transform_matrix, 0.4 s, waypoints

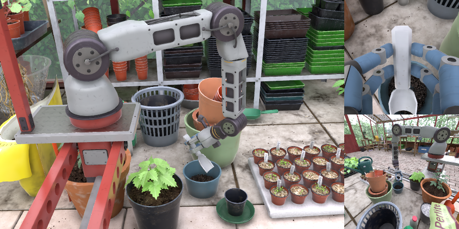R 583 -304 430, 47 60 -64, 80 -61 1, 19, tips 19 -17 146, 18 19 146, -18 18 146, -18 -17 146. Base. Camera -613 -281 1200, 89 4 -46, 2 -100 -5
matrix: 0.382 0.796 0.470 0.583 0.520 -0.605 0.603 -0.304 0.764 0.014 -0.645 0.430; gripper: 0.019; thumb: 0.019 -0.017 0.146; index: 0.018 0.019 0.146; middle: -0.018 0.018 0.146; ring: -0.018 -0.017 0.146
base: 0.000 0.000 0.000

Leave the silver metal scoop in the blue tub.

matrix: 0.361 0.795 0.488 0.633 0.492 -0.607 0.624 -0.273 0.792 0.014 -0.610 0.410; gripper: 0.004; thumb: 0.019 0.010 0.132; index: 0.018 -0.020 0.125; middle: -0.018 -0.019 0.125; ring: -0.018 0.019 0.125
